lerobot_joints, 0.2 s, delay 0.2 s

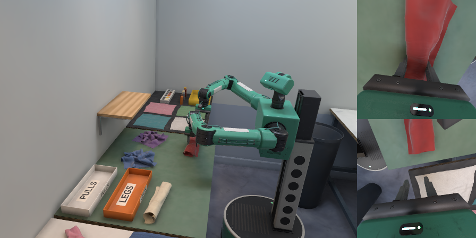R joints 108 47 -99 114 102 -88 -23, 519 -195 915, 1 1 -100, 100 -1 1, 40. L joints 94 18 -98 96 94 -83 -13, 559 1 819, -1 -1 -100, -100 1 1, 45. Torso joints 486. Base. Camera 397 1749 1754, 14 -91 -39, -98 -17 5
{"right_j1.pos": 107.9, "right_j2.pos": 46.6, "right_j3.pos": -99.5, "right_j4.pos": 114.1, "right_j5.pos": 102.2, "right_j6.pos": -87.5, "right_j7.pos": -23.4, "right_grip.pos": 36, "left_j1.pos": 94.5, "left_j2.pos": 18.3, "left_j3.pos": -98.1, "left_j4.pos": 96.0, "left_j5.pos": 93.8, "left_j6.pos": -82.6, "left_j7.pos": -13.2, "left_grip.pos": 41, "t1.pos": 486.1, "forward.pos": 0.0, "left.pos": 0.0, "turn_left.pos": 0.0}

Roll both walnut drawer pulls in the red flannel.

{"right_j1.pos": 107.9, "right_j2.pos": 46.7, "right_j3.pos": -99.5, "right_j4.pos": 114.1, "right_j5.pos": 102.2, "right_j6.pos": -87.5, "right_j7.pos": -23.4, "right_grip.pos": 36, "left_j1.pos": 94.6, "left_j2.pos": 18.3, "left_j3.pos": -98.2, "left_j4.pos": 96.4, "left_j5.pos": 93.3, "left_j6.pos": -82.4, "left_j7.pos": -12.8, "left_grip.pos": 37, "t1.pos": 486.1, "forward.pos": 0.1, "left.pos": 0.0, "turn_left.pos": 0.0}
